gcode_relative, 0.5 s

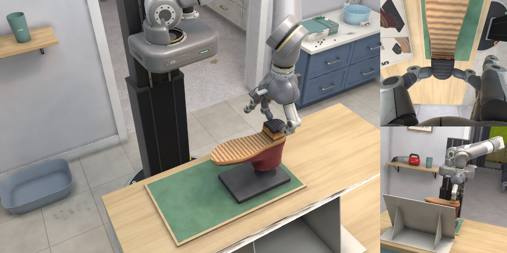R 541 107 218, -1 -1 -100, -100 6 1, 42, tips 0 -37 158, 30 103 173, 0 29 160, -30 95 176. Camera 1162 -502 909, -69 36 -63, 50 86 -5

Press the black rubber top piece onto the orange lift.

G91 G1 X-0.3 Y0.2 Z2.7 A0.0 B0.0 C0.0 S39.4
M100 (thumb) 0.0 -16.5 8.1
M100 (index) 0.0 -3.4 3.3
M100 (middle) 0.0 22.7 11.5
